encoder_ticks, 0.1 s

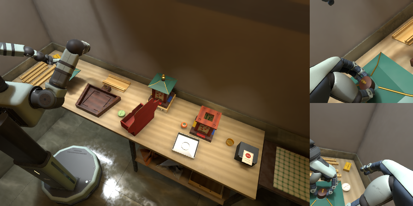R joints 132 20 16 90 -24 -17 -19, 587 -73 315, -10 49 -86, 85 49 18, 81, tips 12 -10 103, 20 87 105, 5 90 105, -8 34 56. L joints 108 22 52 93 25 7 -32, 569 22 180, -9 -25 -96, -94 34 -1, 22, tips 13 -22 104, 20 -56 105, 5 -56 105, -8 -35 47. Torso joints 826. Base. Camera -472 -792 1204, 61 4 -79, 11 -99 3
3546,2281,2234,3072,1770,1850,1828,81,12,-10,103,20,87,105,5,90,105,-8,34,56,3279,2296,2643,3108,2327,2125,1681,22,13,-22,104,20,-56,105,5,-56,105,-8,-35,47,826,0,0,2048

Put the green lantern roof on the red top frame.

3545,2281,2234,3072,1770,1851,1827,81,12,-9,104,20,89,105,5,89,105,-8,34,56,3350,2297,2671,3126,2391,2094,1743,7,14,-34,100,19,-51,103,5,-50,103,-8,-35,47,827,0,0,2048
